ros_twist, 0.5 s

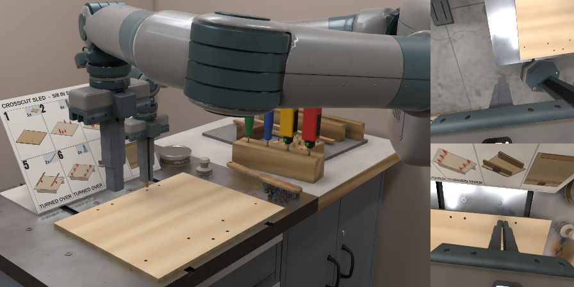R 714 -239 51, 0 0 -100, -57 -82 0, 6. L 615 284 258, 0 0 -100, -53 -85 0, 0. Base. Camera 314 1114 624, 15 -93 -32, -99 -16 1

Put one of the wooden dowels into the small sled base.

right_twist: {linear: {x: 0.001, y: 0.000, z: -0.031}, angular: {x: 0.00, y: 0.00, z: 0.00}}
right_gripper: {position: 0.000}
left_twist: {linear: {x: 0.000, y: 0.000, z: 0.000}, angular: {x: 0.00, y: 0.00, z: 0.00}}
left_gripper: {position: 0.000}
cmd_vel: {linear: {x: 0.000, y: 0.000}, angular: {z: 0.000}}
